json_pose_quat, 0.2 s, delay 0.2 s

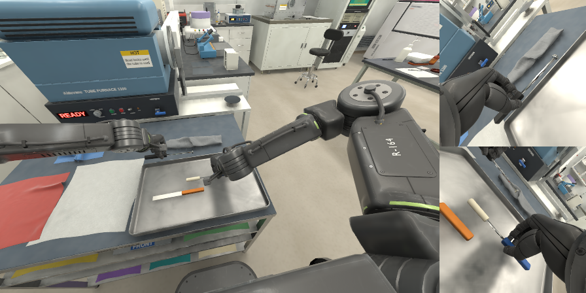R 435 -65 39, 0 0 -100, 98 21 0, 8, tips 13 27 104, 17 49 105, 3 47 105, -10 44 102, -23 44 92. L 530 128 87, 0 0 -100, -98 20 0, 8, tips 13 -27 105, 17 -49 106, 4 -47 105, -10 -44 102, -23 -44 92. Base. Camera 133 -15 506, 68 -13 -72, -19 -98 0
{"right": {"position": [0.435, -0.065, 0.039], "rotation": [0.000, -0.630, -0.777, 0.000], "gripper": 0.008, "thumb": [0.013, 0.027, 0.104], "index": [0.017, 0.049, 0.105], "middle": [0.003, 0.047, 0.105], "ring": [-0.010, 0.044, 0.102], "little": [-0.023, 0.044, 0.092]}, "left": {"position": [0.530, 0.128, 0.087], "rotation": [0.001, 0.634, -0.773, -0.001], "gripper": 0.008, "thumb": [0.013, -0.027, 0.105], "index": [0.017, -0.049, 0.106], "middle": [0.004, -0.047, 0.105], "ring": [-0.010, -0.044, 0.102], "little": [-0.023, -0.044, 0.092]}, "base": [0.000, 0.000, 0.000]}

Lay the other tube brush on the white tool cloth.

{"right": {"position": [0.479, -0.088, 0.061], "rotation": [0.001, -0.630, -0.777, 0.000], "gripper": 0.000, "thumb": [0.012, 0.042, 0.099], "index": [0.017, 0.040, 0.102], "middle": [0.003, 0.043, 0.103], "ring": [-0.011, 0.042, 0.102], "little": [-0.023, 0.045, 0.092]}, "left": {"rotation": [0.000, 0.634, -0.773, -0.001], "gripper": 0.000, "thumb": [0.013, -0.042, 0.100], "index": [0.017, -0.039, 0.102], "middle": [0.004, -0.043, 0.103], "ring": [-0.010, -0.043, 0.102]}}
